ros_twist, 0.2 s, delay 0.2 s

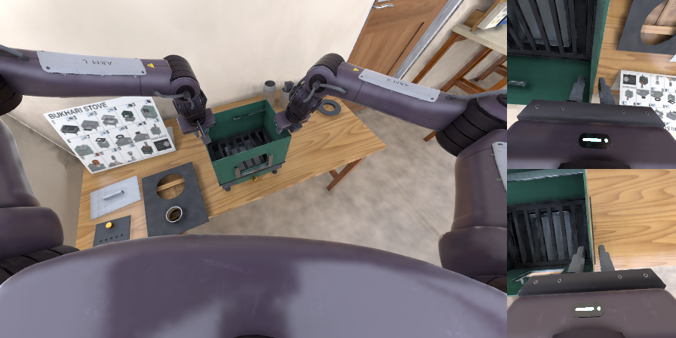R 592 -90 262, 33 16 -93, 42 -91 0, 26. L 564 223 260, 34 16 -93, -43 91 0, 26. Base. Camera 124 3 755, 50 2 -87, 4 -100 0

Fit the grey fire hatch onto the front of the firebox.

right_twist: {linear: {x: -0.046, y: -0.016, z: 0.112}, angular: {x: 0.00, y: 0.01, z: -0.02}}
right_gripper: {position: 0.026}
left_twist: {linear: {x: -0.043, y: -0.020, z: 0.121}, angular: {x: -0.03, y: 0.00, z: 0.04}}
left_gripper: {position: 0.026}
cmd_vel: {linear: {x: 0.000, y: 0.000}, angular: {z: 0.00}}
